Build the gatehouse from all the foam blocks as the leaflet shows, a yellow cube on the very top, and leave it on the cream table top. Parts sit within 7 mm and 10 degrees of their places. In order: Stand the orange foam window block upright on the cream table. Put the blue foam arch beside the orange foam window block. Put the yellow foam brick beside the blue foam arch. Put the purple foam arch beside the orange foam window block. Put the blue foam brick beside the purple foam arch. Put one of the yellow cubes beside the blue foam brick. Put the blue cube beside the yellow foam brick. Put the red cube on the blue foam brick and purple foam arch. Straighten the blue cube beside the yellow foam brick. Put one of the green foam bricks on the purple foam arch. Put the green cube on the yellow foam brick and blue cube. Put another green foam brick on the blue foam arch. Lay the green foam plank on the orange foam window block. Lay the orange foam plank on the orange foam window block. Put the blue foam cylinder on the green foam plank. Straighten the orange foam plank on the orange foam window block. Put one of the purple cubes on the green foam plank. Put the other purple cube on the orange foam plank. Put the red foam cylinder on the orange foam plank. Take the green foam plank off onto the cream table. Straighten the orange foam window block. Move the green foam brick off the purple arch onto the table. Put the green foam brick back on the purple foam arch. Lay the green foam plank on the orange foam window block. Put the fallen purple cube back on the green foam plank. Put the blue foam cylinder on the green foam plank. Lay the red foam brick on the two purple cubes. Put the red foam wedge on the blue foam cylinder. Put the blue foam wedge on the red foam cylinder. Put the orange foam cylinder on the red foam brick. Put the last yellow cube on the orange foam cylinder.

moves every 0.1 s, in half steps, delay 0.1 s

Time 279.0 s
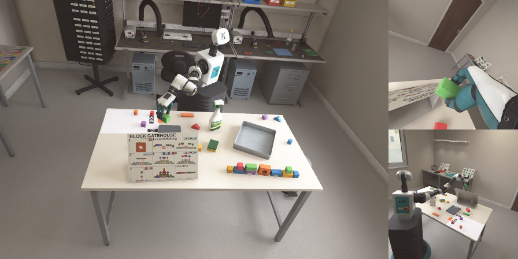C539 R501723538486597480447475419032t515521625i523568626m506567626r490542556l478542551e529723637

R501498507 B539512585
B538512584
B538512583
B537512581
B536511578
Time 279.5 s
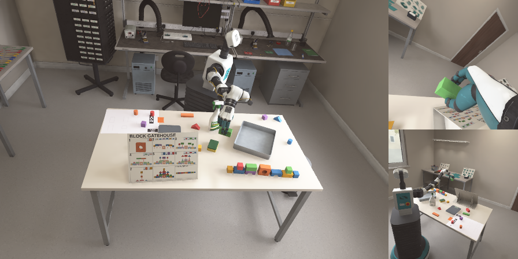C539 R589723523493597477474476407032t515521625i523568626m506567626r490542556l478542551e587723626

B533510572
B530509567
B527508561
B524507553
R495496505 B521506545
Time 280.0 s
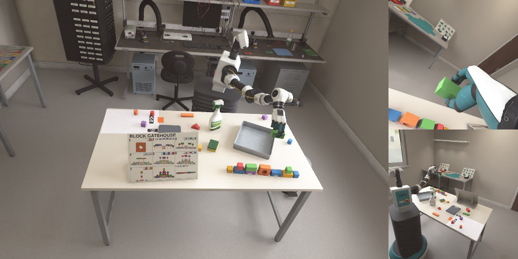C539 R655723529498597475495475403032t515521625i523568626m506567626r490542556l478542551e631723630

B517505537
B513503528
B509502518
B505501509
hold
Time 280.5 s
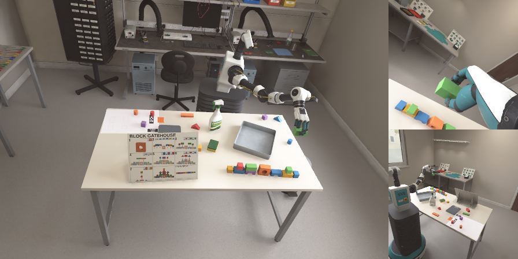C539 R677723535500597475503475403032t515521625i523568626m506567626r490542556l478542551e649723634

hold
hold
hold
hold
hold
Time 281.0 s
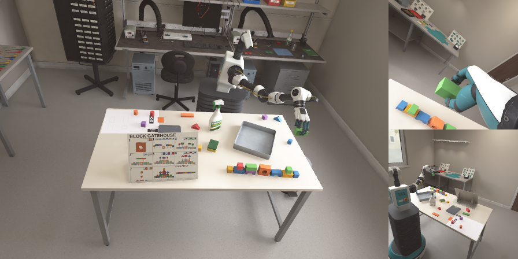C539 R676723535500597475503475403032t515521625i523568626m506567626r490542556l478542551e649723634

hold
hold
R492522503
R488552501
R482584496500502500500
R477598494
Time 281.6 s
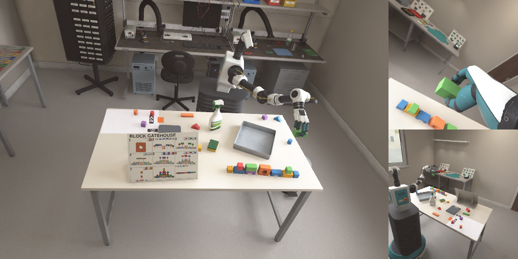C539 R675729534500597475502475403032t515521625i523568626m506567626r490542556l478542551e645734631

R475606494500504500500
R476608496
R476610496
R475612494502502498500
R477610494
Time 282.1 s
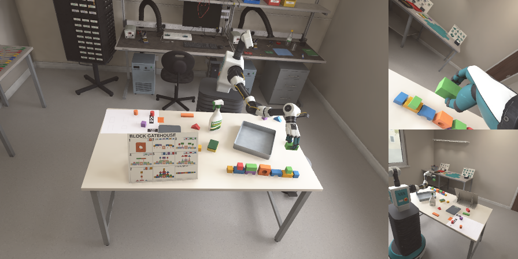C539 R670756532500597475500475403032t515521625i523568626m506567626r490542556l478542551e626753627

R477610494502504500500
R477604494
R480596496500502500500
R482576498500502498500
R486556499
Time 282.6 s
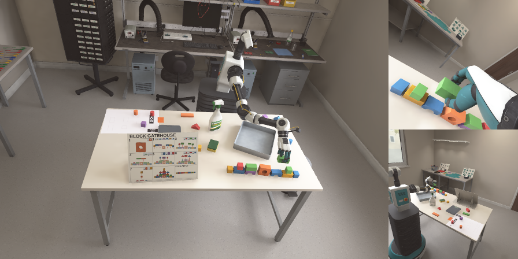C539 R666781530499597476498476403032t515521625i523568626m506567626r490542556l478542551e614760626

R490528501
R494510503
hold
hold
hold
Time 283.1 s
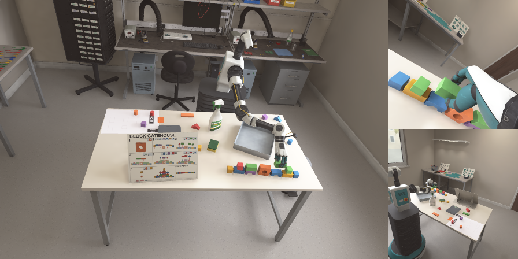C539 R664787529500597476497476403032t515521625i523568626m506567626r490542556l478542551e613761627

R496514504
R494532505
R492542505500502500500
R494538503
R496530504
R496524504498500500500
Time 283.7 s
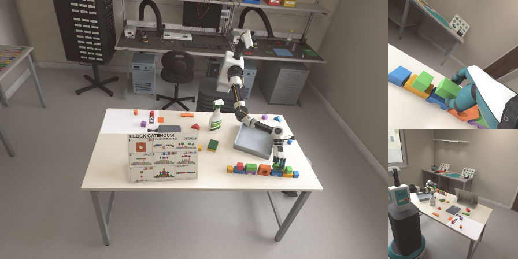C539 R664796529499597476497476403032t515521625i523568626m506567626r490542556l478542551e613764628

R496514504
R496512504
hold
hold
hold
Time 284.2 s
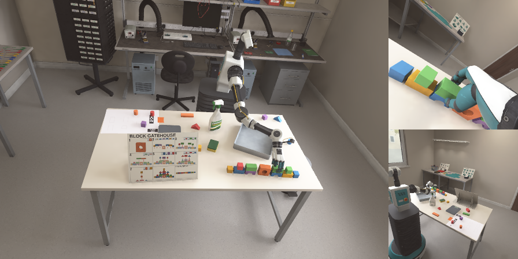C539 R664800529499597475497475403032t515521625i523567626m506567626r490542556l478542551e613766629

Rt501510498i500496499m499496499r500501500
Rt500503500i500499500m500499500r500501500
Rt500499500i500501500m500501500r500499500
Rt500497500i500503500m500503500r500499500
Rt500495500i500505500m500505500
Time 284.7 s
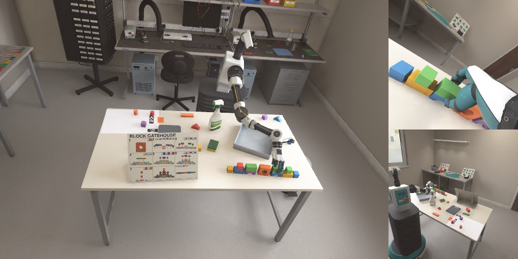C539 R664800529499597475497475403035t515519625i524569626m506569626r490542556l478542551e613766629

Rt500490499i500512499m500512499r500499504l500499504
Rt500495500i500510500m500510500l500499503
Ri500506500m500506500r500499507l501498505
Rt500502500m500501500l500500503
Rr500500504l500500503
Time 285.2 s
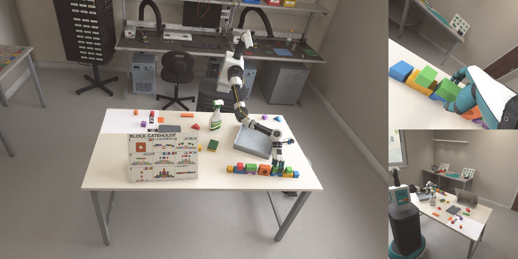C539 R664799529499597475497475403052t515513625i524580626m506580626r490540563l478540556e613766629

R498492504r500500502l500500503
R496480504r500500502l500500502
R498462504
R501440508500494502500r500500501l501500501
R509424513502486502500
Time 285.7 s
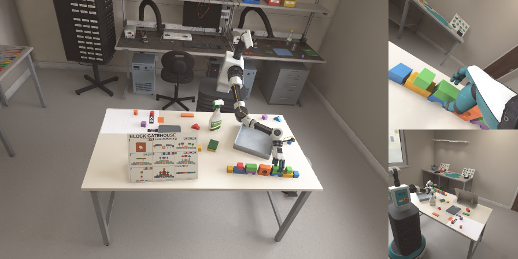C539 R664792530499597475499475403051t515514624i524580626m506580625r490540566l478540559e612764628

R524408526503476506500
R540404541503466508500l500499501
R553402550503460510500
R555406553503460510500
R557408553503460508500
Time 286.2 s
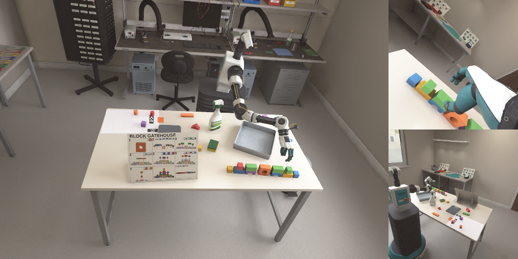C539 R675771539499597477528478406051t515514624i524580626m506580625r490540566l479539560e610755624

R559408553503460508500
R557408551503460508500
R557410551503460508500
R548420546503466508500
R540434539503472508500
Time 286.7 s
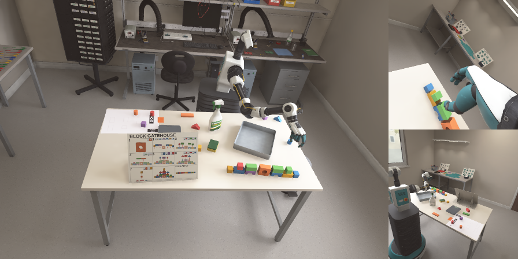C539 R689751550499598480556483419051t515514624i524580626m506580625r490540566l479539560e627753627

R522460524500484504500
R507482511500492502500
hold
hold
hold
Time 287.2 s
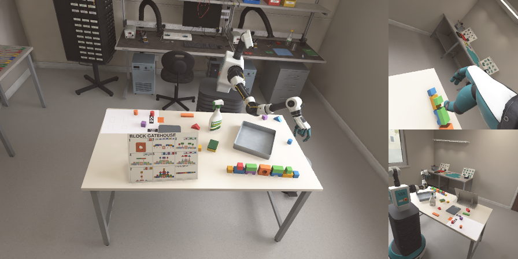C539 R691748552499598480561485422051t515514624i524580626m506580625r490540566l479539560e633751628

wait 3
R498498502
hold
hold
R498496504
hold
B500502500
B498509500
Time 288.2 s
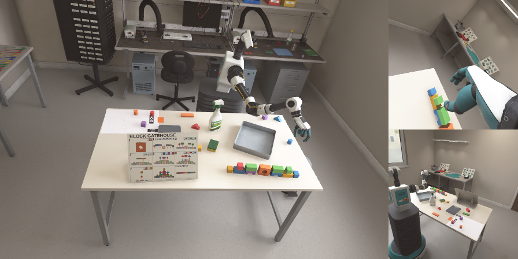C539 R691749552499598480561485422051t515514624i524580626m506580625r490540566l479539560e633751629

B496519500
B494529500
B492539500
B490548500
B488555500
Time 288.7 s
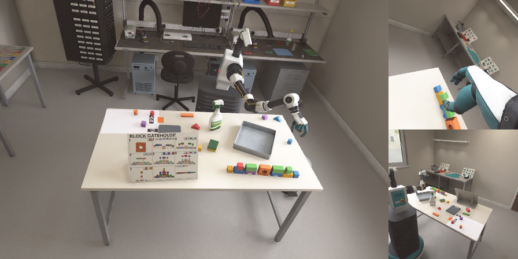C539 R690748572499598480561485422051t515514624i524580626m506580625r490540566l479539560e632751645

B487560501
B487565501
B486568500
B486570500
B485571500
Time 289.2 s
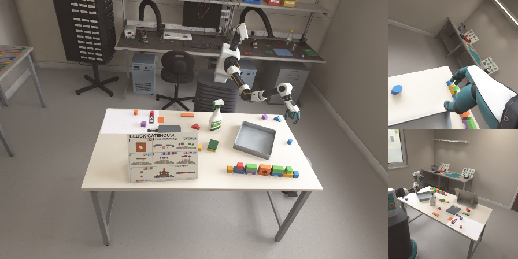C539 R689749604499598480561485422051t515514624i524580626m506580625r490540566l479539560e630751680

B486568500
B486565500
B488560501
B489553501
B490545500
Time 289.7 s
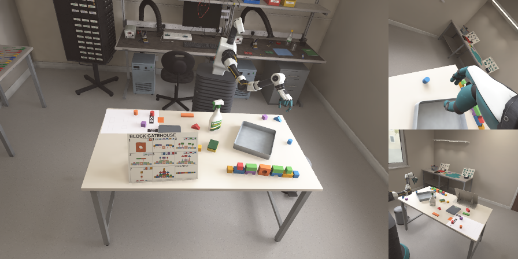C539 R688748637499598480561485422051t515514624i524580626m506580625r490540566l479539560e629751713

B492537500
B494528500
B497517500
B499507500
hold
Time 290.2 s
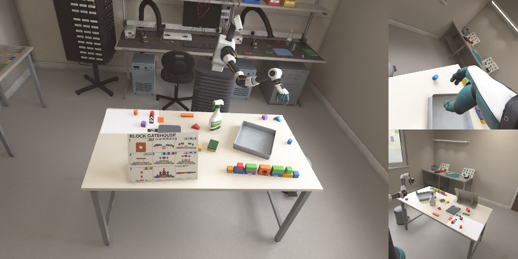C539 R687748650499598480561485422051t515514624i524580626m506580625r490540566l479539560e629751726

hold
hold
hold
hold
hold
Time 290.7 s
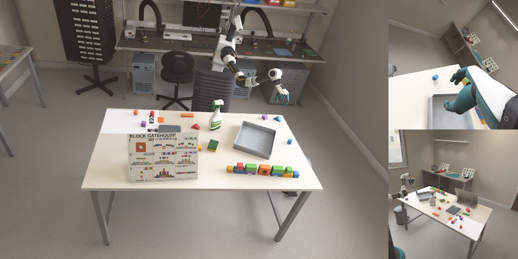C539 R687748650499598480561485422051t515514624i524580626m506580625r490540566l479539560e628751726

hold
hold
B500497496
B500493488
B499488478
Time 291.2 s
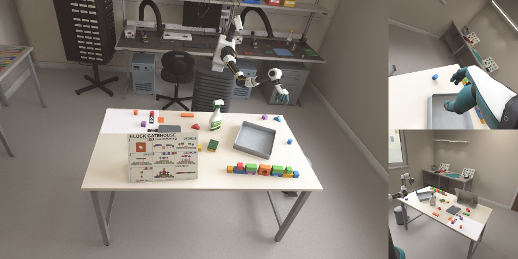C539 R684748648499598480560485422051t515514624i524580626m506580625r490540566l479539560e626751724

B498483469
B498477461
B498473453
B497469445
B496465438
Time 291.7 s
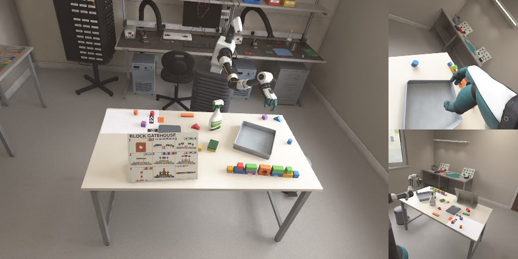C539 R644748621495598480546485412051t515514624i524580626m506580625r490540566l479539560e604751709

B496461432
B495458427
B494456422
B494455419
B494453416
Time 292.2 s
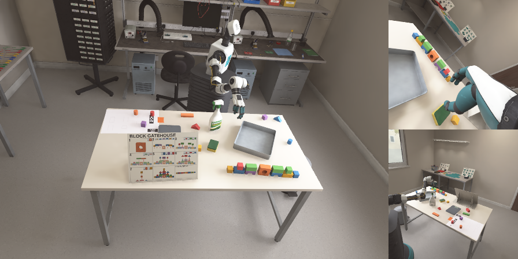C539 R581749597491598482523485404051t515514624i524580626m506580625r490540566l479539560e560751691

B494451414
B494451415
B494452415
B494453416
B494454419
